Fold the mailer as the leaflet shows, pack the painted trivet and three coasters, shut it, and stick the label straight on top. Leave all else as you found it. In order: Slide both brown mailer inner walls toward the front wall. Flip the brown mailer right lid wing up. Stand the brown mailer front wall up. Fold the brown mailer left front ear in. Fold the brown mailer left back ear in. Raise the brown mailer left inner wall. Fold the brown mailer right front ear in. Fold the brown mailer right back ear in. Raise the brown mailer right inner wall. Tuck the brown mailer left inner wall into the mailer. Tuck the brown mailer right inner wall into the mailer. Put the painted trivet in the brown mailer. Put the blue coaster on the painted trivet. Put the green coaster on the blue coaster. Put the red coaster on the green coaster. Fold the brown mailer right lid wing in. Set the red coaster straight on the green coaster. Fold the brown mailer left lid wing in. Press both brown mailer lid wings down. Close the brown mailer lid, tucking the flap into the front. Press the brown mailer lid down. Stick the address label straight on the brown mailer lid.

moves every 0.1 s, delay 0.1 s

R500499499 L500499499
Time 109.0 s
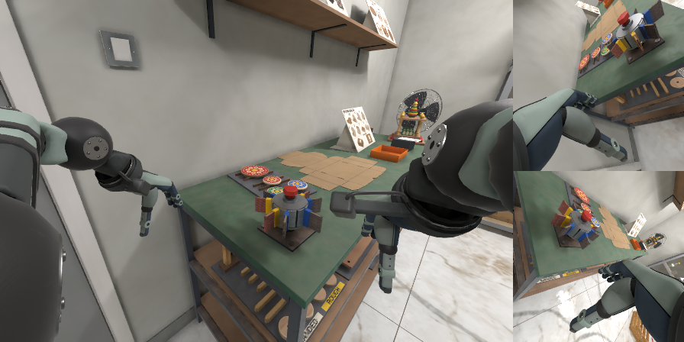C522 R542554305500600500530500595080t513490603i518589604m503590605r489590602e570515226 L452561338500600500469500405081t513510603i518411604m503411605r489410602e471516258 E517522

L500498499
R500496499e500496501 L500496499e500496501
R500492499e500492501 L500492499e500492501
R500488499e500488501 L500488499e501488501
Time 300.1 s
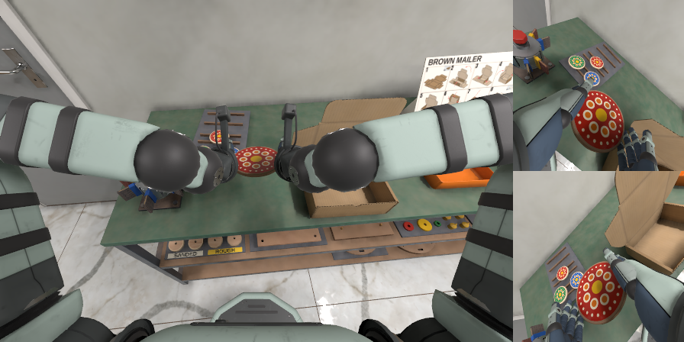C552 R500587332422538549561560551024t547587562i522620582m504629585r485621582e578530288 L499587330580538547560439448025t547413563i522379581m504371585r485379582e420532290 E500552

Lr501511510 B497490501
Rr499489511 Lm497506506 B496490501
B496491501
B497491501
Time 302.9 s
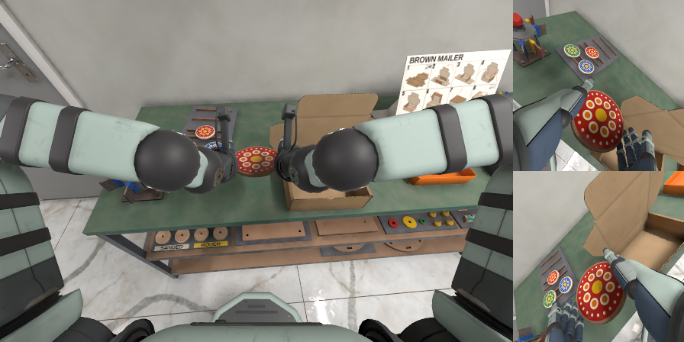C552 R500587332422538549561560551024t547587562i522620582m504629585r485622581e578530288 L499587330580538547560439448025t547413563i522379581m504371585r485378582e421532290 E500552

B499494500
B499493501
Lm498507507 B500491502
Lm498507507 B500491501
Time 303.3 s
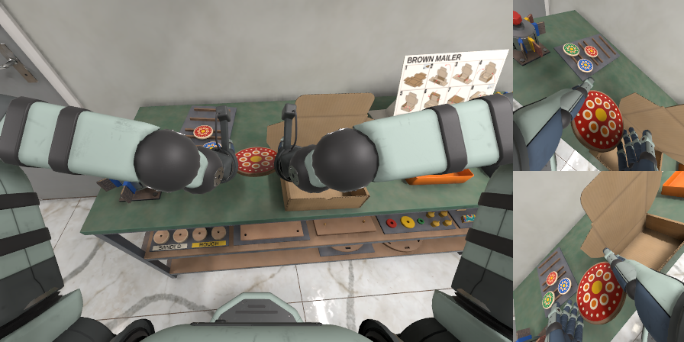C552 R500587332422538549561560551024t547587562i522620582m504629586r485621582e578530288 L499587330580538547560439448025t547413563i522379581m503371586r485378581e420532291 E500552

Rm496495506r501489510 Lm498507507r502512511 B499490501
Lm498506506 B499490501
B499489502
Rm497493507 Lm498505505r501511511 B499489501
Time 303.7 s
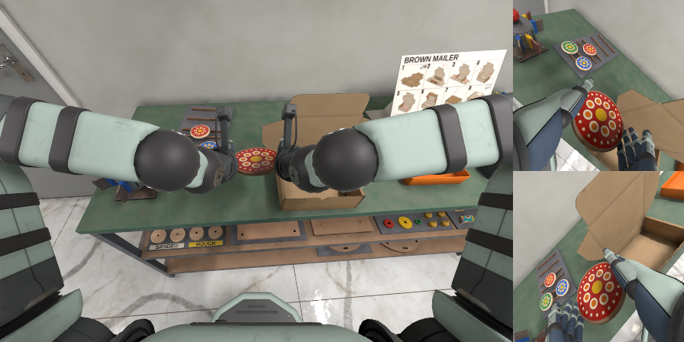C552 R500587332422538549561560551025t547587562i522620582m503629585r485621582e578530288 L499587330580538547560439448025t547413563i522379581m503372587r485379582e420532290 E500552

Rm497492507r501489510 Lr501512511 B499489501
B499490501
Rm497496504 Lr501512511 B499491502
Rr501489510 B500491501
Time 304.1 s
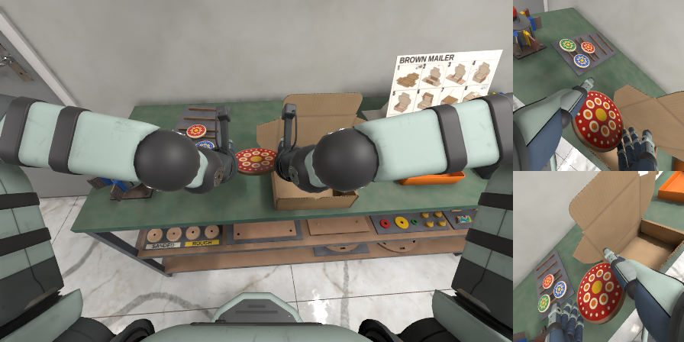C552 R500587332422538549561560551024t547587562i522620582m503628586r485620583e578530288 L498587330580538547560439448025t547413563i522379581m503371585r485379582e420532290 E500552

B500491501
Lm499506506 B499492501
B499494501
Rm498494505 B500495501
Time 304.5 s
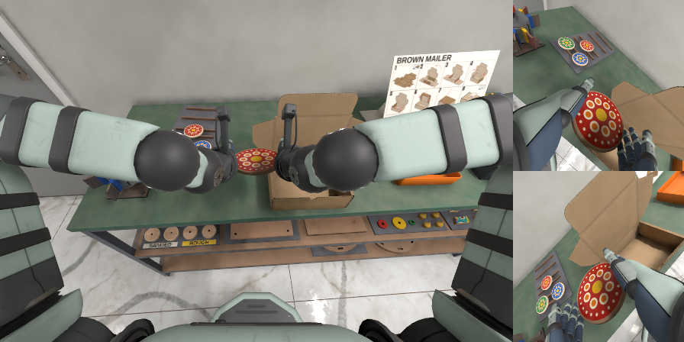C552 R500587332422538549561560551025t547587562i522620582m503629585r485621582e578530288 L499587330580538547560439448025t547413563i522379581m503371585r485379583e420532290 E500552

B500496501
Rr501489510 B500497500
Rm498494506
Lm498507506
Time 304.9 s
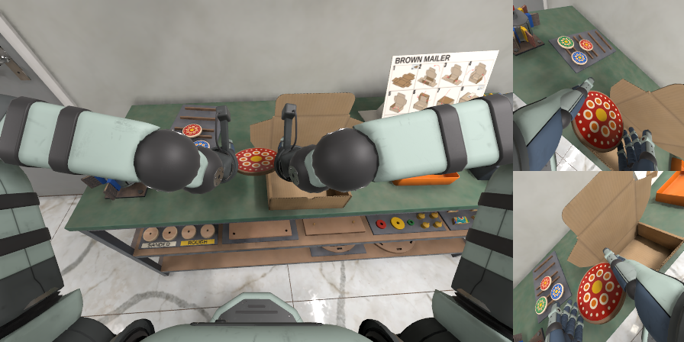C552 R500587332422538549561560551024t547587562i522620582m504629585r485621582e578530288 L499587330580538547560439448025t547413563i522379581m504371585r485379582e420532290 E500552

Rr500490511 B499498500
Lr501510510 B499496501
Rm497494507r500490510 Lm498507507 B500495501
Rm497494507r500488512 B500494501
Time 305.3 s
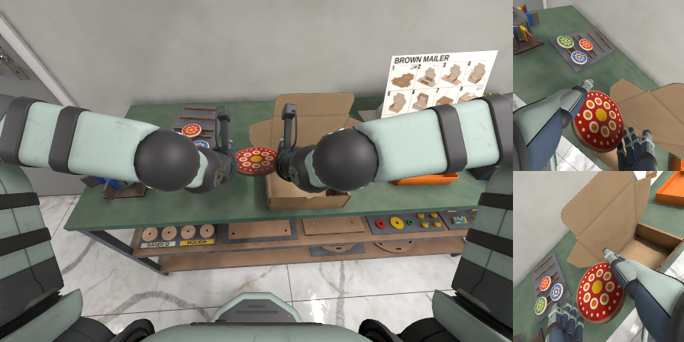C552 R501587332422538549562560551024t547587562i522620582m504629585r485623580e578530288 L499587330580538547560439448025t547413563i522379581m504371585r485379582e421532290 E500552

Rr500487512 B499493501
Rm497495506r500490510 B499491501
B499490501
B499490501
